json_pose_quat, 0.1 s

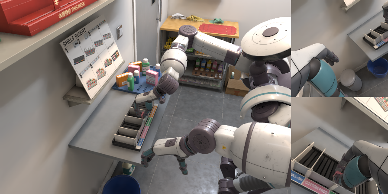R 669 120 126, 6 1 -100, 100 4 6, 3, tips 22 47 153, 29 70 155, 6 71 154. L 439 506 263, 0 0 -100, -100 0 0, 119, tips 22 14 152, 30 -130 154, 6 -130 154. Base. Camera 342 1014 972, 26 -75 -61, -95 -33 0
{"right": {"position": [0.669, 0.120, 0.126], "rotation": [0.017, 0.693, 0.720, 0.026], "gripper": 0.003, "thumb": [0.022, 0.047, 0.153], "index": [0.029, 0.070, 0.155], "middle": [0.006, 0.071, 0.154]}, "left": {"position": [0.439, 0.506, 0.263], "rotation": [0.000, -0.707, 0.707, 0.001], "gripper": 0.119, "thumb": [0.022, 0.014, 0.152], "index": [0.030, -0.130, 0.154], "middle": [0.006, -0.130, 0.154]}, "base": [0.000, 0.000, 0.000]}

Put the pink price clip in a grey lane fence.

{"right": {"position": [0.662, 0.152, 0.111], "rotation": [0.017, 0.693, 0.720, 0.027], "gripper": 0.000, "thumb": [0.025, 0.070, 0.144], "index": [0.029, 0.055, 0.148], "middle": [0.006, 0.064, 0.151]}, "left": {"position": [0.438, 0.506, 0.262], "rotation": [-0.001, -0.707, 0.707, 0.000]}}
